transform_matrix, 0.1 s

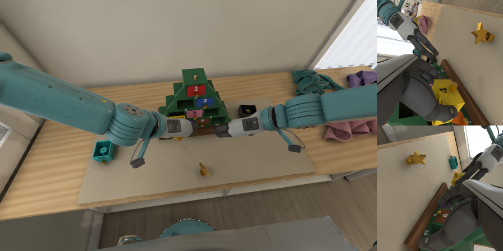R 429 -190 878, 50 0 -87, -3 100 -1, 76, tips 15 1 125, 21 92 126, 4 92 126. L 437 -9 893, 50 1 -87, -3 100 -1, 54, tips 15 -11 124, 21 -79 125, 4 -80 125. Base. Camera 157 -9 1311, 59 -7 -81, -12 -99 0
right matrix: -0.867 -0.031 0.497 0.429 -0.033 0.999 0.005 -0.190 -0.497 -0.012 -0.868 0.878; gripper: 0.076; thumb: 0.015 0.001 0.125; index: 0.021 0.092 0.126; middle: 0.004 0.092 0.126
left matrix: -0.866 -0.031 0.499 0.437 -0.031 0.999 0.009 -0.009 -0.499 -0.008 -0.867 0.893; gripper: 0.054; thumb: 0.015 -0.011 0.124; index: 0.021 -0.079 0.125; middle: 0.004 -0.080 0.125
base: 0.000 0.000 0.000

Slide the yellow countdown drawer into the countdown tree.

right matrix: -0.868 -0.031 0.496 0.429 -0.033 0.999 0.004 -0.190 -0.496 -0.012 -0.868 0.878; thumb: 0.015 0.001 0.124; index: 0.021 0.092 0.125
left matrix: -0.867 -0.025 0.498 0.441 -0.027 1.000 0.003 -0.009 -0.498 -0.011 -0.867 0.894; gripper: 0.039; thumb: 0.016 -0.024 0.123; index: 0.021 -0.071 0.124; middle: 0.004 -0.076 0.124
